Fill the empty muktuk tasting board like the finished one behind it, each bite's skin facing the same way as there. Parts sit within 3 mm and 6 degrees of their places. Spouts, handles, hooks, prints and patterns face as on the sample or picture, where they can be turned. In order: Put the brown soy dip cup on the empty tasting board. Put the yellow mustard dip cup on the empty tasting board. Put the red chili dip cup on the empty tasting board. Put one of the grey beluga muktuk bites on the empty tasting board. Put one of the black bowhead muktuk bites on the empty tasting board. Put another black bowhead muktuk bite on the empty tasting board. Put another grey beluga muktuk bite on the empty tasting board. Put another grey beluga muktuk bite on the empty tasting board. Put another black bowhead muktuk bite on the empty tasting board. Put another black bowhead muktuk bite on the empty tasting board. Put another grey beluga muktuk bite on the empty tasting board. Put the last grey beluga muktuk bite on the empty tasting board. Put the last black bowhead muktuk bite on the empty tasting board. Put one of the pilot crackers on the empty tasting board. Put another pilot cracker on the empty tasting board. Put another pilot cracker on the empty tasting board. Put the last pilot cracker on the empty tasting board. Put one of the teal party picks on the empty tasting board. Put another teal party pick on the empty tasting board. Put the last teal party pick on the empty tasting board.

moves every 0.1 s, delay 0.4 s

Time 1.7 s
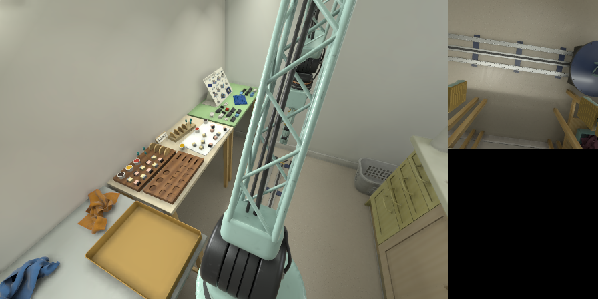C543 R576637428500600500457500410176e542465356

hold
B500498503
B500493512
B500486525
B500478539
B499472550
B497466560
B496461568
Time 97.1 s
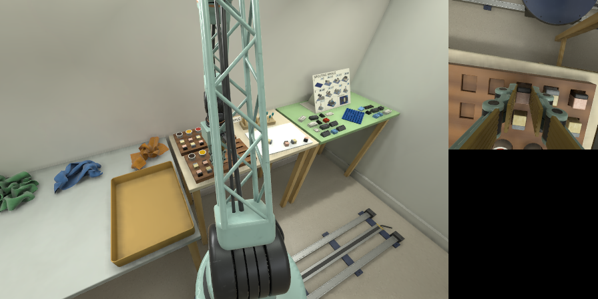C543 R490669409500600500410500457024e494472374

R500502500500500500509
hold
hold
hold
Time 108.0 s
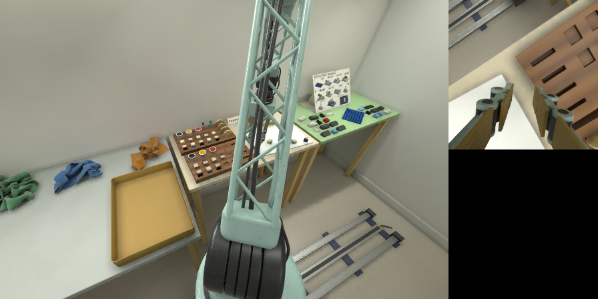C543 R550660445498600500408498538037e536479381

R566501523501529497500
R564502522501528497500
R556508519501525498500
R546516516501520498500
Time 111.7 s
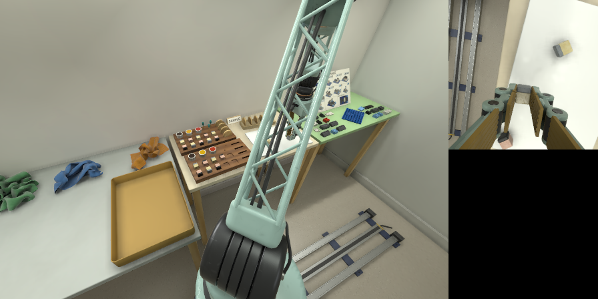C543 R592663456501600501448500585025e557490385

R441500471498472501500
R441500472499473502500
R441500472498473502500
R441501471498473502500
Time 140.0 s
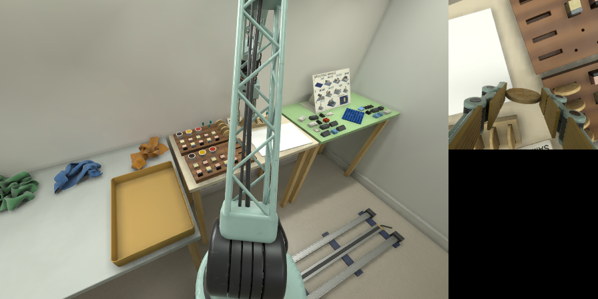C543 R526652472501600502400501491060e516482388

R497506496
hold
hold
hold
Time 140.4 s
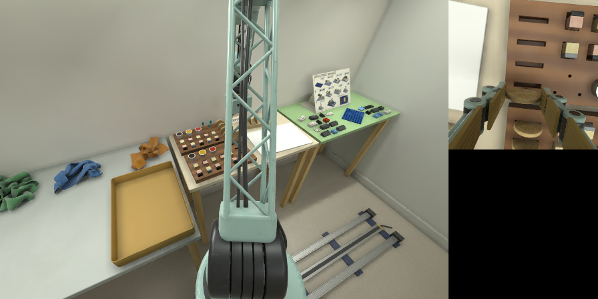C543 R517663460501600501408501460060e512483388

R500503500
R500506500
R500508500
R500508500
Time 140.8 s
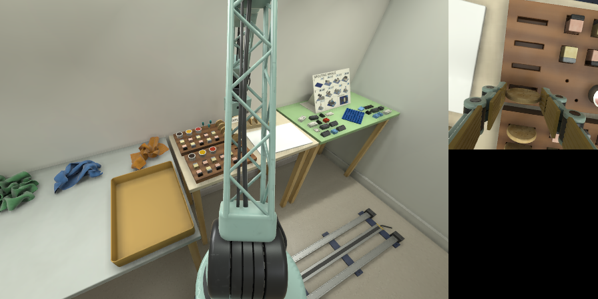C543 R516664459500600500409500458060e512484390

R500508500
R500509500
R500509500
R500508500
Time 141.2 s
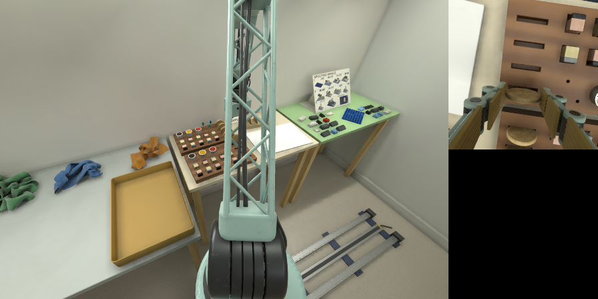C543 R516666459500600500409500458060e512485391

R500506500
R500504500500500500509
R500502500
hold
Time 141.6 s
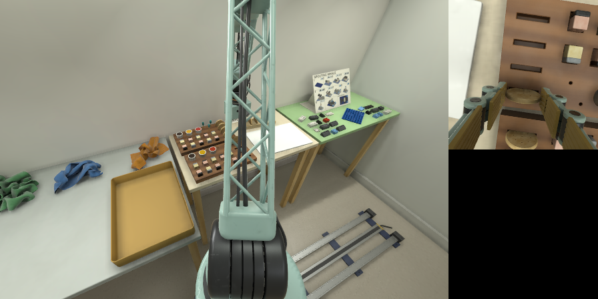C543 R516670459500600500409500458060e513487394

hold
hold
hold
R500496500
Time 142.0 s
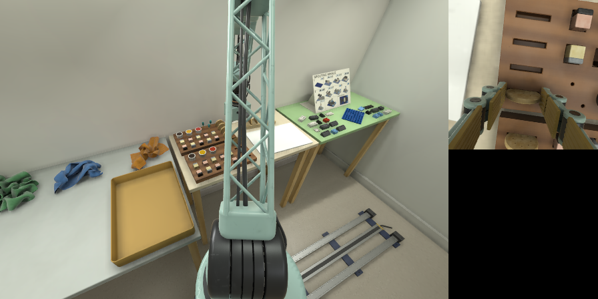C543 R516672459500600500409500458069e513488394

R500491500
R500478500
R500469500
R501466502500499500500
R503472506500496500504
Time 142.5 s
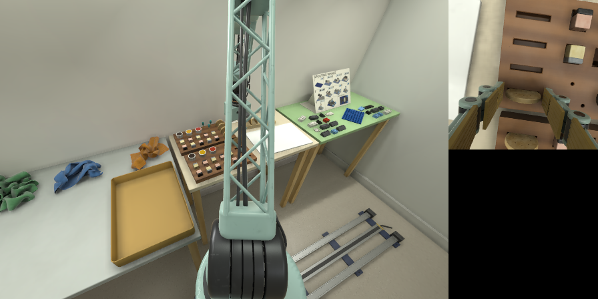C543 R516670459500600500409500458069e513487393

R510484517499489500500
R518493527499482500500
R526501541499474500500
R531501549500468500500
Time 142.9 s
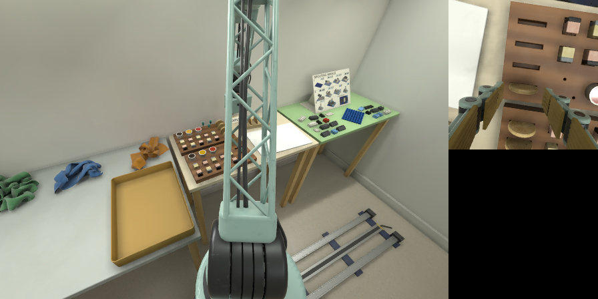C543 R517658460500600501410500456069e512480386

R534501554501465500500
R535501555501464499500
R536501556502463499500
R536501557502463499500
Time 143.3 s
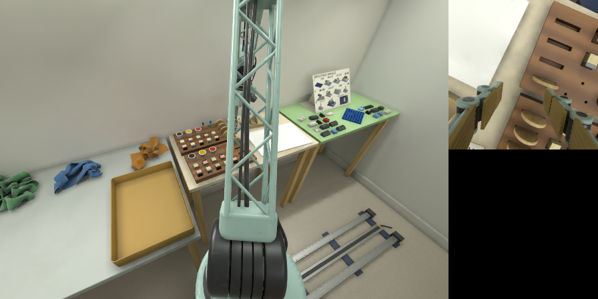C543 R526656474500600499431499428073e518487393

R536501556502463500500
R535501554503465500500
R530502547503469499500
R524503538503476499500
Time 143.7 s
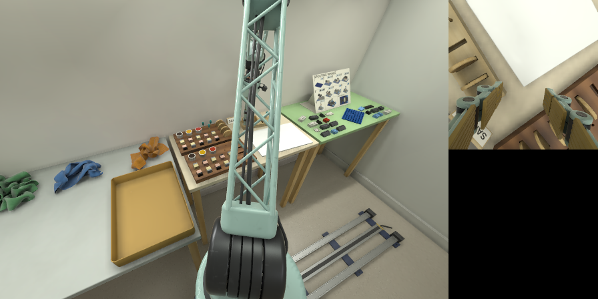C543 R541655497499600498476498403073e526501404

R515506525503485499500
R508508514503492499500
R502506505
hold
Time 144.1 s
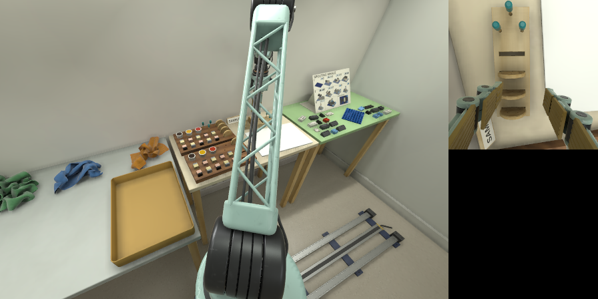C543 R553655514499600498516498401073e532513413

hold
hold
R500503500
R500507500
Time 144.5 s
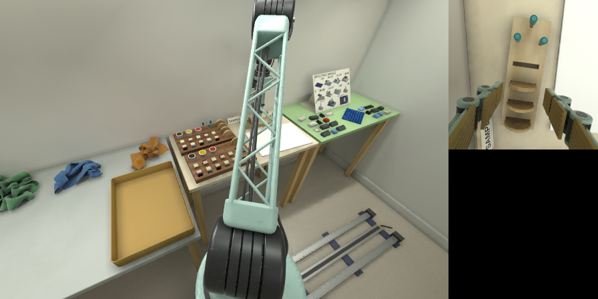C543 R556658519500600499527499404073e535520416

R500513500
R501517500
R501521501
R500521501
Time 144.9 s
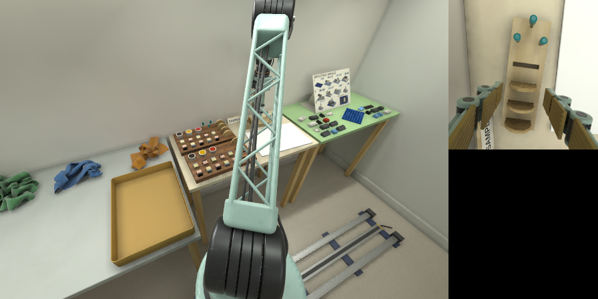C543 R556658519500600500527500404073e534519416

R500519500
R500516499
R500511500
R500506500
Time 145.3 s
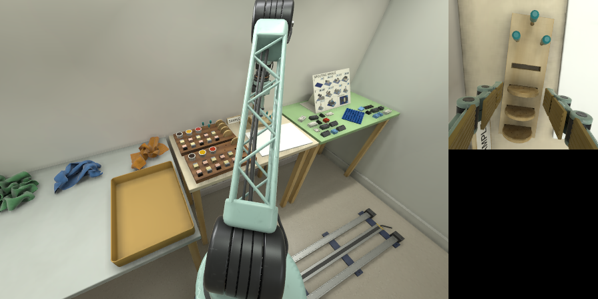C543 R556667519500600500526500404073e535524419

hold
R500500500
hold
R500500500500500500487
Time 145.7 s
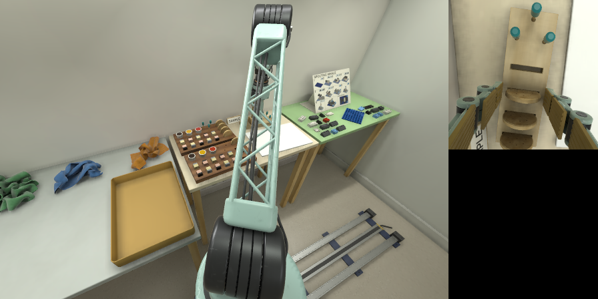C543 R556672519500600500526500404073e535526420

R500500500
hold
hold
hold
hold
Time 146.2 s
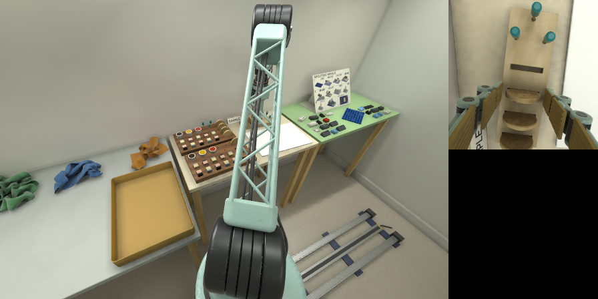C543 R556672519500600500526500404067e535526420

R500500500500500500504
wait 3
R500500500500500500495
hold
hold
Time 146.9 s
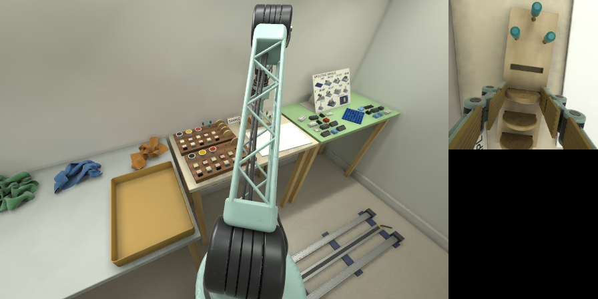C543 R556672519500600500526500404062e535526420

hold
hold
R500498500
R500496500
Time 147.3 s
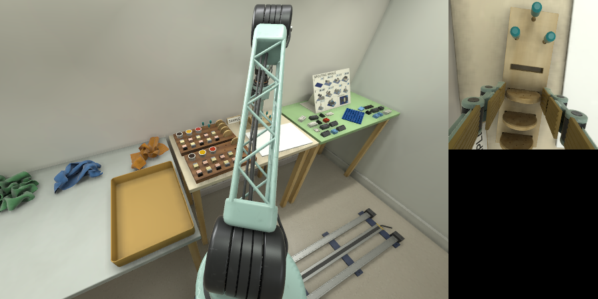C543 R556672519500600500526500404060e535526420

R500495500
R500495500
hold
hold
hold
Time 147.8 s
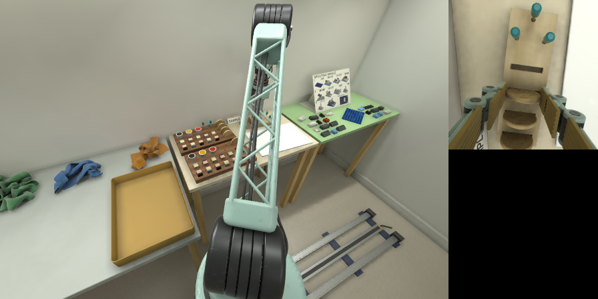C543 R556671519500600500526500404060e535525420

R500500500
hold
R500498500
R500494500
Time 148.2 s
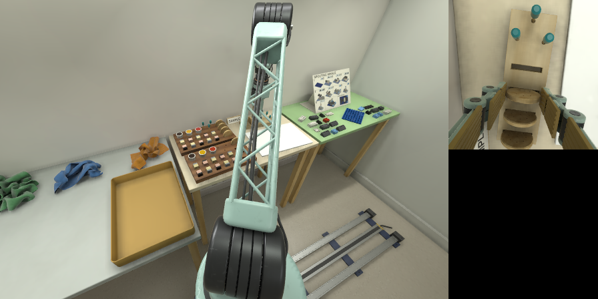C543 R556670519500600500526500404060e535525419

R499483498500501500500
R498469495500503500500
R493461486500508500500
R486460473500515500500
R479470458500523500500
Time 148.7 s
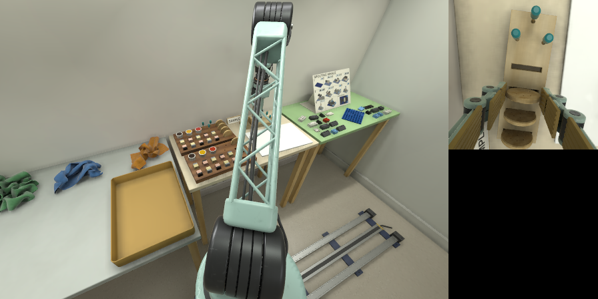C543 R556667519500600500526500403060e535523418

R474482447499530500500
R472493440498534501500
R470499437498535501500
R471500437498535501500
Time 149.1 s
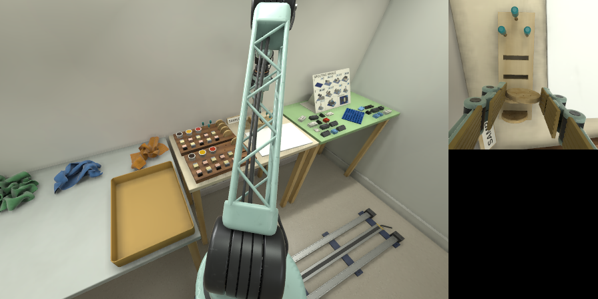C543 R552653511500600501511501401060e533512412

R469500437498535501500
R470503437497535501500
R471509438497535501500
R473521443497533502500
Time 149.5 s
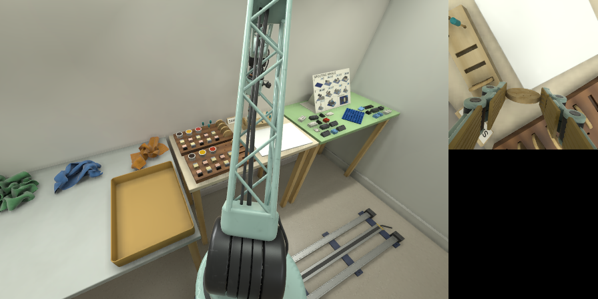C543 R540651487501600503464503407060e526492397

R477531450497528502500
R483532464497520501500
R489524479497512501500
R495512491
